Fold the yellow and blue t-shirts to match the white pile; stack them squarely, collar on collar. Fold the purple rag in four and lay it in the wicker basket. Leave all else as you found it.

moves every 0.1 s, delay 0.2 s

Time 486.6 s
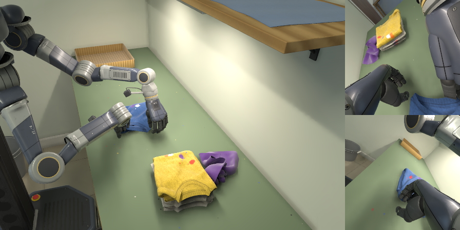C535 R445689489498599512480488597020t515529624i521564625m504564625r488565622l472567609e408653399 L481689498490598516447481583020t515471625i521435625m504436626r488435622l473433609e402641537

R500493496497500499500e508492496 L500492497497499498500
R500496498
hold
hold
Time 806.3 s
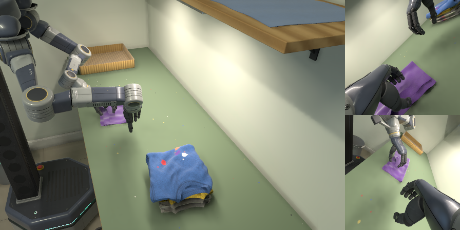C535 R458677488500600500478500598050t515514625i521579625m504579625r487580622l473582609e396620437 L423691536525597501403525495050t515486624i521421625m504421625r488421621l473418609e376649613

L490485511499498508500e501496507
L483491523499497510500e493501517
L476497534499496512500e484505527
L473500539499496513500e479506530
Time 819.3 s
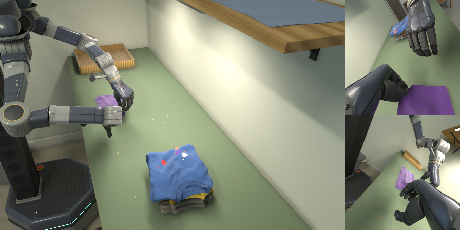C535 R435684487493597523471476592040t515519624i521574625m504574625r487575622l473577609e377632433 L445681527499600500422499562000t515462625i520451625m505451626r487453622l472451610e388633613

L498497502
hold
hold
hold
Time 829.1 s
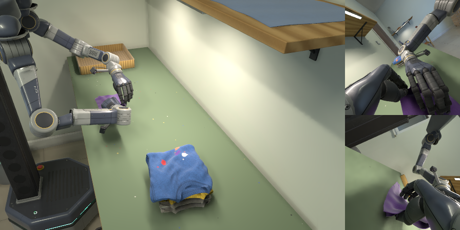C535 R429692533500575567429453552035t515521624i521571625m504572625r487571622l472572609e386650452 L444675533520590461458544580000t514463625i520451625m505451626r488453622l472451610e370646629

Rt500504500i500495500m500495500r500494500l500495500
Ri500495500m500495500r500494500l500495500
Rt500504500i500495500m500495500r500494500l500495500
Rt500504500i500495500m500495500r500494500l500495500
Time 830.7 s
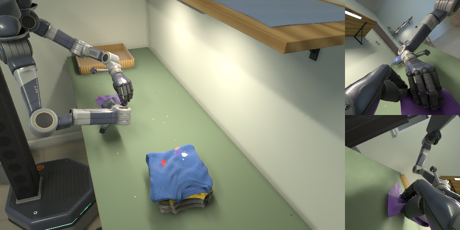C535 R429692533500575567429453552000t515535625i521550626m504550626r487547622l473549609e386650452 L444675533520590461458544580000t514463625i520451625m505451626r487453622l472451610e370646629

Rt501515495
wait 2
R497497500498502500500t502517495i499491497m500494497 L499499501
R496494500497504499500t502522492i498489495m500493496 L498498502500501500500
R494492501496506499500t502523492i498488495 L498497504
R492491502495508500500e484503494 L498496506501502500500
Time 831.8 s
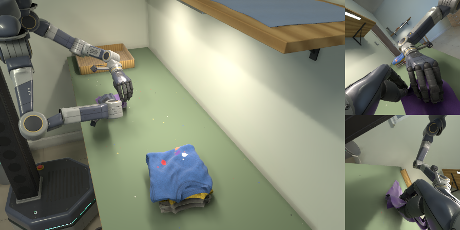C535 R426687534510581558437460567000t514535625i521550626m504551626r487547622l473549609e377650447 L443674536518591462460542581000t514463625i520451625m505451626r487453622l472451610e370645630

R493492506495508499500 L497496509
R493492506495508499500 L496497510501502500500e499496506
R494493507494508499500 L496497510501503500500
R494493508493507499500 L497497511501503500500
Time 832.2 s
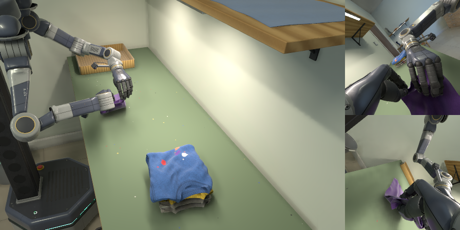C535 R424684536518586548447467578000t514535625i521550626m504551626r487547622l473549609e372649444 L443673540517591463463541583000t515463625i520451625m505451626r488453622l472451610e369644633

R494493509493506499500 L497497512501504501500
R494494511493505498500 L497497513501504501500
R493495513492505498500 L496497514501504500500
R492495515492505499500e516496503 L496496516501505500500
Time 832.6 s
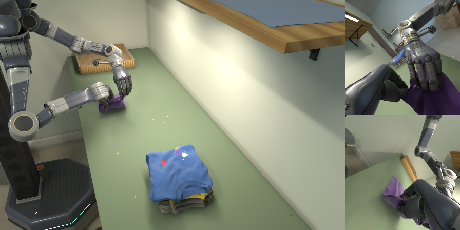C535 R422681539524590537454477586000t514535625i521550625m504551626r487548622l473549609e375646442 L441672545514592463467540586000t515463625i520451625m505451626r487453622l472451610e368644635

R492495516492505498500 L496496517501505500500
R493495517493505498500 L496497517501504500500
R493496514494504499500 L496498514501503500500
R495497510496503499500 L498498511501502500500
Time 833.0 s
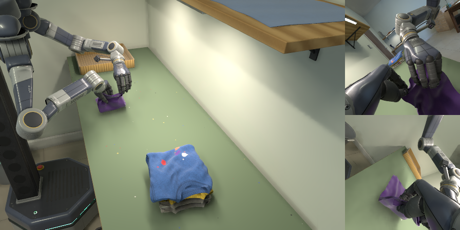C535 R420680546528593523461489591000t514535625i521550625m504550626r487549623l473549609e383644444 L439670551511592463473539588000t515463625i520451625m505451626r487453622l472451610e366643637

R497499505498501499500 L499498506
R498500501
hold
hold
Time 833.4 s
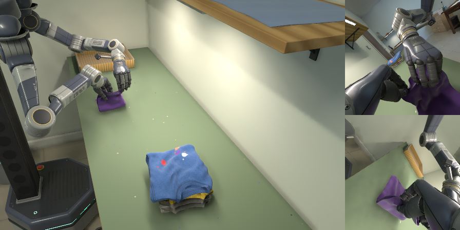C535 R419679548530594519463493593000t514535625i521550625m504550626r487549623l473549609e386644446 L439670554510593463474538589000t515463625i520451625m505451626r488453622l472451610e366643638

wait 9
R497501502498500500500 L499501503500501500500
R497502504497501500500 L499502506500502500500e501497502
R497503507495501500500 L498503509501503500500
R497504509494501499500 L497504510501503499500
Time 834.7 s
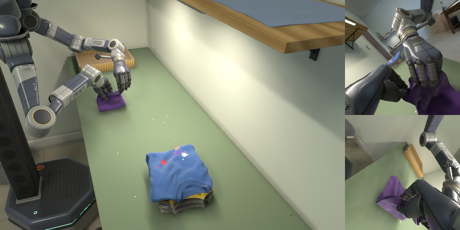C535 R419679549530594518464494593000t514535625i521550625m504550626r487549623l473549609e388644447 L438670555509593463475538589000t515463625i520451625m505451626r488453622l472451610e366643639

R497505510494502499500 L497505511500503499500
R497505510494502499500 L497505511500504500500
R496504510494502499500 L497505511500504500500
R497504510494502499500 L498505511500503500500
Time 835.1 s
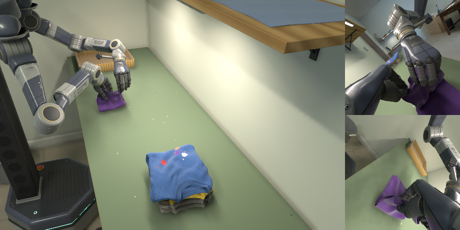C535 R418681553531595509466502594000t514535625i521550625m504550626r487549623l473549609e395644452 L437672559508593463480538590000t515462625i520451625m505451626r488453622l472451610e364643639

R497505510494502499500 L497505511500503500500
R497505510494502499500 L497505510500504500500
R497504508495501500500 L498505508501503500500
R498503505496501500500 L498503506501502500500
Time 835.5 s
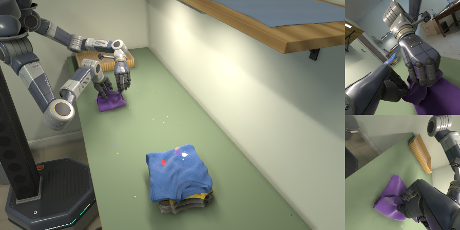C535 R417683557533595500469511594000t514535625i521550625m504550626r487549623l473549609e401644460 L436675564506592462485538591000t515462625i520451625m505451626r488453622l472451610e363644640

R498501502
hold
hold
hold
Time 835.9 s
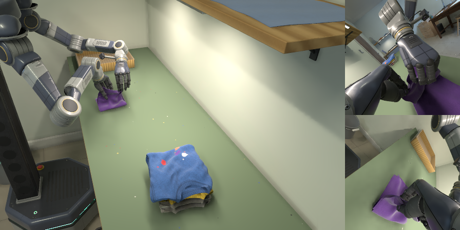C535 R417684559533594495470515594000t514535625i521550625m504550626r487549623l473549609e403644463 L436676566505593463487538592000t515462625i520451625m505451626r488453622l472451610e363644640

hold
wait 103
R498500503498500500500 L499500503500501499500
R497500506497500500500 L498500506500502499500
R497500509497501501500 L497501510500503500500
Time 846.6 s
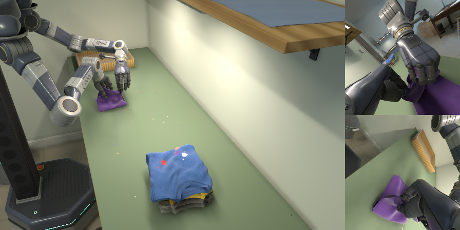C535 R417684559532594494470516594000t514535625i521550625m504550626r487549623l473549609e404644464 L436676566505593463488538592000t515462625i520451625m505451626r488453622l472451610e363644640

R496500511496501501500 L496501512500504500500
R496500511495500501500 L496502512500505500500
R496500510495500501500 L497503512500505500500e503495503
R496501510495501501500 L497503511500504500500
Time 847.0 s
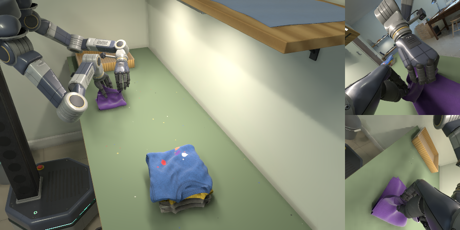C535 R416684564531594488470522593000t514535625i521550625m504550626r487549623l473549609e409643471 L434677571503593462493538592000t515462625i520451625m505451626r487453622l472451610e363643640

R497502509496501501500 L497504511501503500500
R496502507497501502500 L496506510501503500500
R496503506497501502500 L497507510500503500500
R497503505497501501500 L498506508
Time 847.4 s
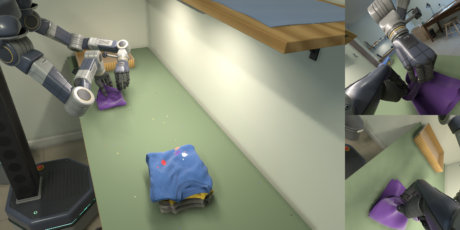C535 R415685568529594482471527592000t514535625i521549625m504550626r487549623l473549609e413642478 L433679575500593462498538593000t515462625i520451625m505451626r488453622l472451610e363642641

R498502503 L498504506500501499500
R498501501499500500500 L499502503501501499500
L499501501
R498500498
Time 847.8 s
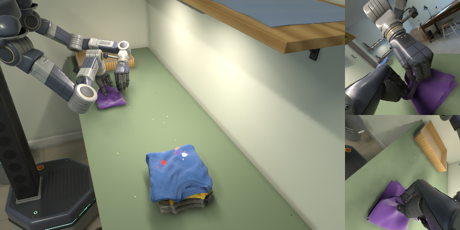C535 R414686570528594479471529591000t514535625i521549625m504550626r486550623l473549609e414642482 L432681578500593462500538593000t515462625i520451625m505451626r488453622l472451610e363643641

hold
L500500500500500500500
hold
hold
hold
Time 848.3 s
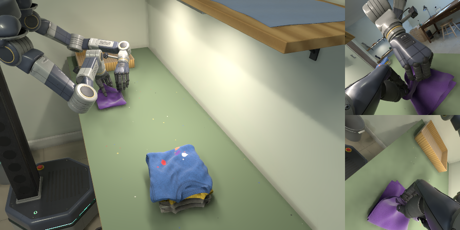C535 R414686569528594479471529591000t514535625i521549625m504550626r486550623l473549609e414642482 L432681578500593462500538593000t515462625i520451625m505451626r488453622l472451610e363643641

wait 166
R498501500 L500501502
R499502500 L499503503501501500500
R499504501499500500500 L498506504
R498505501 L498508505500502499500
R498505501499501500500 L498509506500502499500
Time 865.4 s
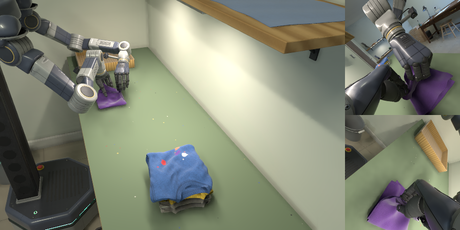C535 R414687570528594478471530591000t514535625i521549625m504550626r486550623l473549609e414642483 L432683579499593462501538593000t515462625i520451625m505451626r488453622l472451610e363643641

R498505501 L498508506500502500500
R498505501r502494497 L498508506501502500500
R498505501 L498509505501502500500
R498505501 L498509505
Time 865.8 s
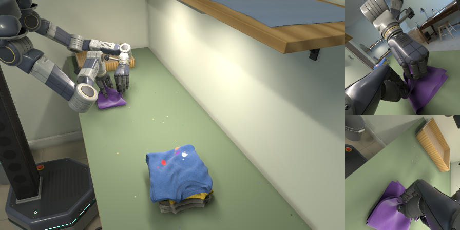C535 R414690571527593477471531591000t514535625i521549625m504550626r486550623l473549609e414643484 L431686581498592462504538592000t515462625i520451625m505451626r488453622l472451610e363644640

R498504501r501495498 L499509505500501499500
R498503500 L499508505501502499500
R498502499 L499506503
R498501499
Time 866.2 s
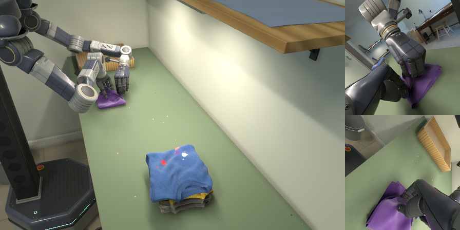C535 R414692572527593477471531591000t514535625i521549625m504550626r487551623l473549609e414643485 L431690583497592462506538592000t515462625i520451625m505450626r488453622l472451610e363644640

Lm500508496
hold
L499500501500500500500
hold
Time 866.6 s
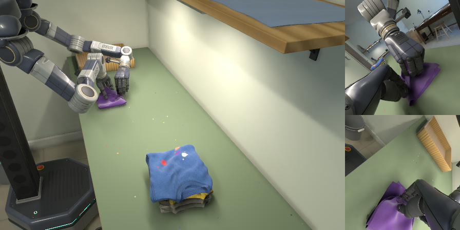C535 R414692572527593477471531591000t514535625i521550625m504550626r487550623l473549609e414643485 L431691583497593462507538592000t515461625i520450625m504451626r488453622l472451610e363644639

Lt502479492
hold
hold
hold
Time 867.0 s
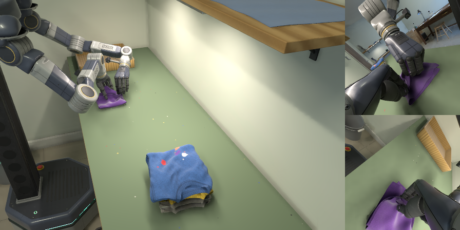C535 R414692572527593477471531591000t514535625i521550625m504550626r487549623l473549609e414643485 L431691583497592462507538592000t515461625i520450625m504451626r487453622l472451610e363644639

Li500513495
hold
hold
hold
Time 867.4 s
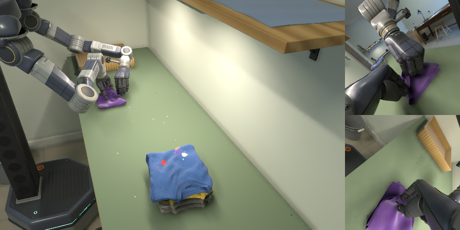C535 R414692572527593477471531591000t514535625i521550625m504550626r487549623l473549609e414644485 L431691583497593462507538592000t517460625i521449626m504452626r488453622l472451610e363644639

hold
Lt500480492
hold
hold
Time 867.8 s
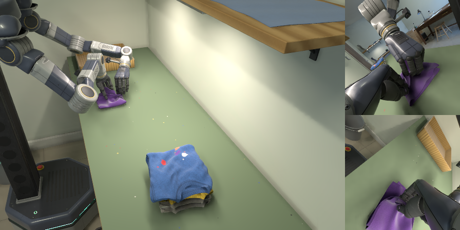C535 R414692572527593477471531591000t514535625i521550625m504550626r487548622l473549609e413644485 L431691583497593462507538592000t518460625i522449626m504452626r488453622l472451610e363644639

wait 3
Rt503522492l499500500
Rt502514494i499497498m500500498r500503499l498506501 Lt499487495i498508497m501501498r500496500l499496500
Rt501498498i500512501m500513500r499518502l497516501 Lt498499498i499495500m500492499r500493499l499492500
Rt501487499i500521500m500520500r500520501l499521501 Lt498508499i499493499m500489499r500489500l500488500
Rt501483500i500521500m501516499r500521500l501519499 Lt498508499i500487500m500487500r500492500
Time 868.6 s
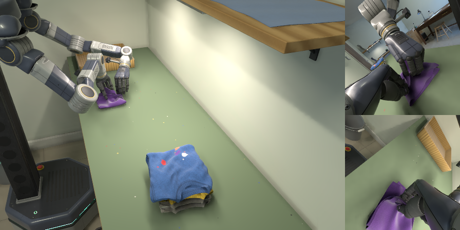C535 R414692572527593477471531591001t514537624i521552625m504554625r487554623l471555610e413644485 L431691583497593462507538592000t517461625i521448626m504450625r488450621l472448610e363644639

Rt500487501m500511500r501511498l502511499 Lt499508500i500486499m500490501r500491500l500494500
Ri500505500m500505500r501505498l502506499 Lt499504501i500493500m500496501r500494500l500495500
Rt500499500 Li500500499
Rl500501500 Li500503500
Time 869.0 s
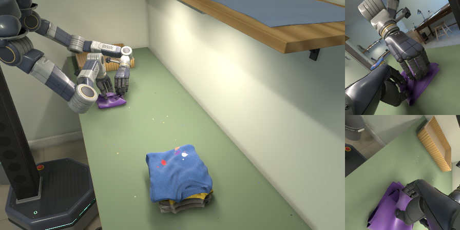C535 R414692572527593477471531591036t515521624i521573625m504572625r487573622l472574609e413644484 L431691583497593462507538592019t515469624i521435626m504437625r488439621l472437610e363644639

Lt500499500
hold
hold
hold
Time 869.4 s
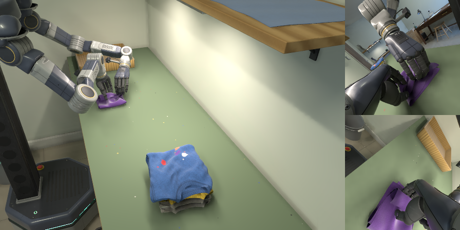C535 R414692572527593477471531591036t515521624i521573626m504573625r488573621l473575609e413644484 L431691583497593462507538592017t515469625i521438626m504437626r487437621l472435610e363644639

hold
L500499498e503496501
hold
hold
hold
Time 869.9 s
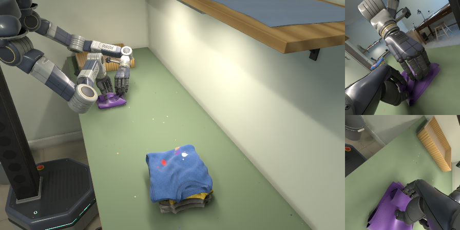C535 R414692572527593477471531591036t515521624i521573626m504573625r488573621l472575609e413644484 L431691583497593462507538592016t515469625i521438626m504437626r487437621l472435610e364643640

R499499501501500500500 L499500501501500500500
R498499502502500501500 L498500502502499500500
R497500504504500502500 L498500503503499500500
R497500505505500503500 L498500503504499500500
R497499505505500504500 L498499504504498499500
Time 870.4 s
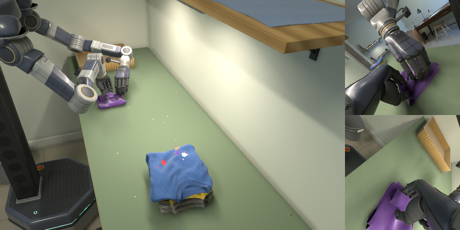C535 R413692573526594479471528591036t515521624i521573626m504573625r488573621l472575609e413644484 L431691584497593464506536593016t515469625i521438626m504437626r487437621l472435610e363643641

R497499506506501504500 L498499505504498499500
R496500506505501503500 L498500505503498500500
R496500506504500502500 L498500505503498500500
R496500507503500502500 L497500505503499500500
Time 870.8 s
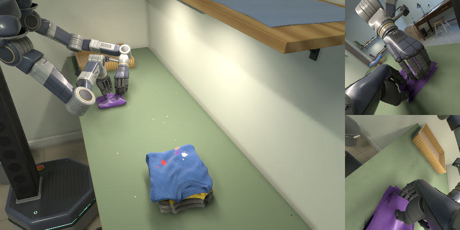C535 R412692576521597487471519594036t515521624i521573626m504573625r488573621l472575609e410647483 L430691586499595470504530595016t515469625i521438626m504437626r487437621l472435610e361643642

R495500507503500503500 L497500506504499500500
R494500507502500503500 L498499507504498500500
R494499507502500502500 L498499506503498500500
R494499508503500502500 L497499506503498500500
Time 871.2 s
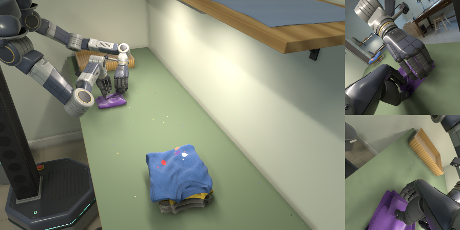C535 R410692579517598491470513594036t515521624i521573626m504573625r488573621l472575609e410648484 L430691589500597475501525597016t515469625i521438626m504437626r487437621l472435610e360642644

R494500508503500503500e501500503 L497499507503498500500
R494500507502500503500 L498500508503498500500
R494500507502501502500 L498500507503499500500
R494499506502501502500 L497499506502499500500
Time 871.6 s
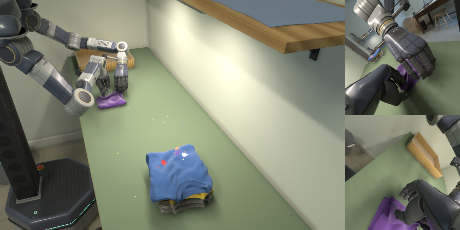C535 R408693583513599495469509595036t515521624i521573626m504573625r488573621l472575609e410648486 L429691593500598479498521598016t515469625i521438626m504437626r487437621l472435610e358642646

R496499504502500502500 L498499504502499500500
R497500502
L499499500
hold
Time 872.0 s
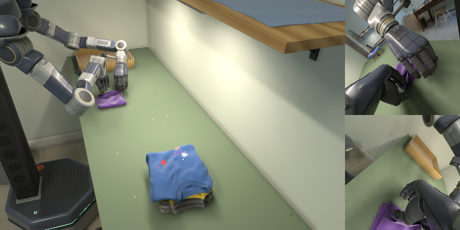C535 R406692586510599498470505595036t515521624i521573626m504573625r488573621l472575609e409649487 L428691595500598483497517598016t515469625i521438626m504437626r487437621l472435610e357642647

hold
hold
hold
R500499499
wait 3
R499498501 L499500502
R498496503 L498500505501499500500
R498495503501500501500 L497499508502498500500e497496505
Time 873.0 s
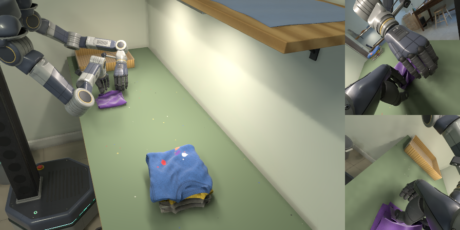C535 R406692586510599498470505595036t515521624i521573626m504573625r488573621l472575609e409649487 L428691596500598483497517598016t515469625i521438626m504437626r487437621l472435610e357642647

R498493502 L496499509502498500500
R499491501500500501500 L497499510502498500500
R500489499 L498497510502497500500
R503487493499500501500 L500489509503496500500
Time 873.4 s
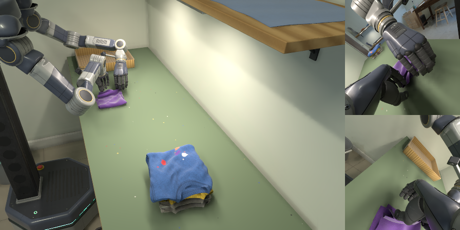C535 R405690587509600498470504595036t515521624i521573626m504573625r488573621l472575609e410648488 L427691599501599485494515599016t515469625i521438626m504437626r487437621l472435610e354641649

R506485487498500502500 L502481509503495500500
R509486483498500502500 L503476509503494500500
R511490481497500501500 L504475508503494501500e501486509
R511495481496500501500 L504478507502494501500
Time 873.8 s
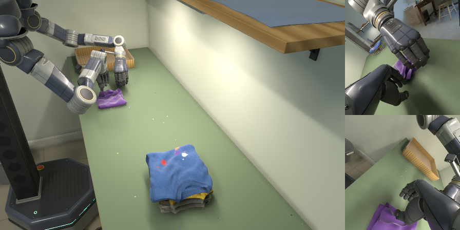C535 R407684584507600496470506595036t515521624i521573626m504573625r488573621l472575609e412646485 L428686604502599489487511599016t515469625i521438626m504437626r487437621l472435610e353638652

R512499482496500501500 L504481506502494500500
R513502482496501500500 L504483505502495500500
R513504482496501500500 L504484505502495501500
R511505484497500501500 L503488503501496500500
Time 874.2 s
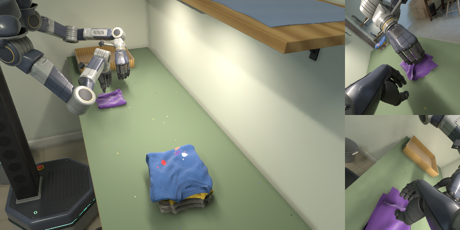C535 R413683576505599491470510595036t515521624i521573626m504573625r488573621l472575609e412644481 L430676608502600493478507597016t515469625i521438626m504437626r487437621l472435610e353633655

R509505488498500500500 L502492502501497500500
L501496501
R501500498499500500500
hold
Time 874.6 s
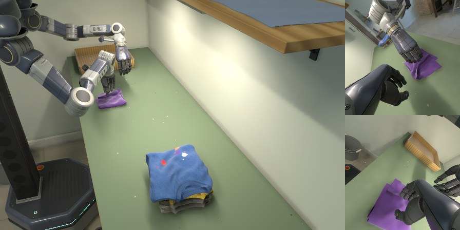C535 R417685569505599487470514594036t515521624i521573626m504573625r488573621l472575609e412644478 L432672610501600495473505596016t515469625i521438626m504437626r487437621l472435610e354631656

hold
R496501500503500501500 L499499499
R493504501506500502500
R491506502509500503500
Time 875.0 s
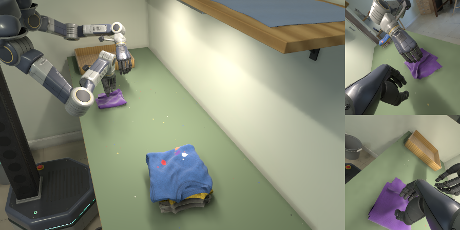C535 R417685569504599487470514594036t515521624i521573626m504573625r488573621l472575609e411644477 L432672610501600495473505596016t515469625i521438626m504437626r487437621l472435610e354631656

R490507503511500503500
R490507504512500504500
R492506504513500504500
R494505504513500504500
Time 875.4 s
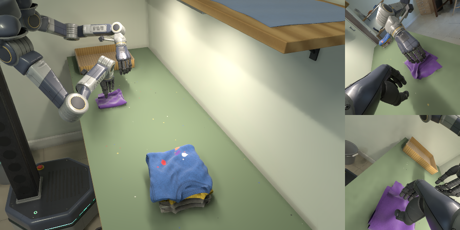C535 R413688571500600502470498595036t515521624i521573626m504573625r488573621l472575609e403651473 L432672609501600495473505596016t515469625i521438626m504437626r487437621l472435610e354631656

R495505505511500503500
R496505506507500502500
R496505506504500502500
R497503507503500501500
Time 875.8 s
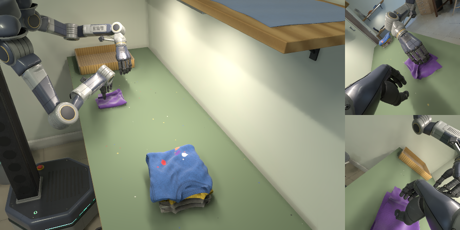C535 R411690574494598519470480593036t515521624i521573626m504573625r488573621l472575609e394657471 L432672609501600495473505596016t515469625i521438626m504437626r487437621l472435610e354631656

R497502507
R497500507
R497499507499500499500
R497499507498500499500
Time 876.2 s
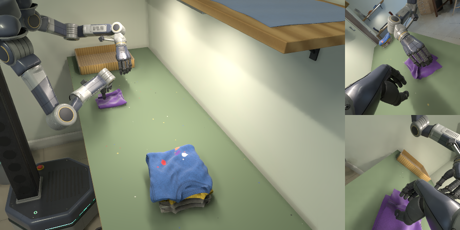C535 R410692578493597522471477593036t515521624i521573626m504573625r488573621l472575609e394658473 L432672610501600495473505596016t515469625i521438626m504437626r487437621l472435610e354631656

R496500507498500499500
R497500507498500499500
R497499507498500499500
R497499506498500499500
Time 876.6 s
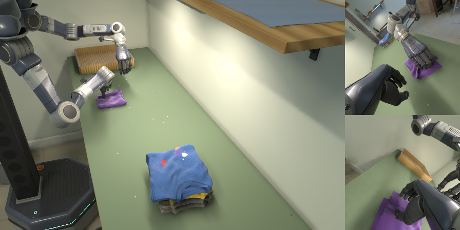C535 R409692581494598520470480593036t515521624i521573626m504573625r488573621l472575609e397657476 L432672610501600495473505596016t515469625i521438626m504437626r487437621l472435610e354631656

R497500506498500499500
R497500506498500500500
R497501505498500500500
R497502504
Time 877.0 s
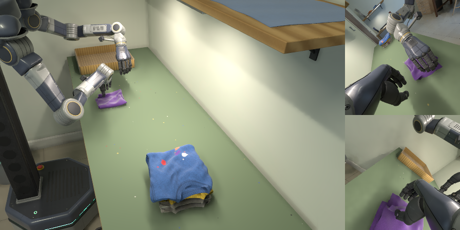C535 R408692584495599516470483594036t515521624i521573626m504573625r488573621l472575609e400655479 L432672610501600495473505596016t515469625i521438626m504437626r487437621l472435610e354631656

R497503505499500499500
R498503504
R499502502
hold
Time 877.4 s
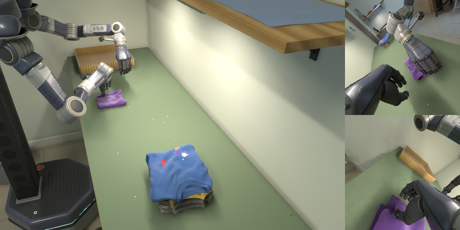C535 R407693587496599514470486594036t515521624i521573626m504573625r488573621l472575609e402655482 L432672610501600495473505596016t515469625i521438626m504437626r487437621l472435610e354631656

hold
hold
hold
R499499498499500501500
R498498497499500502500
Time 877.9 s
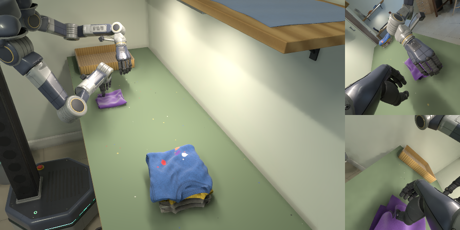C535 R407694587496599514470486594036t515521624i521573626m504573625r488573621l472575609e402655482 L432672610501600495473505596016t515469625i521438626m504437626r487437621l472435610e354631656

R498497496500500503500
R497497495500500504500
R496498496500499504500
R495499498500499503500
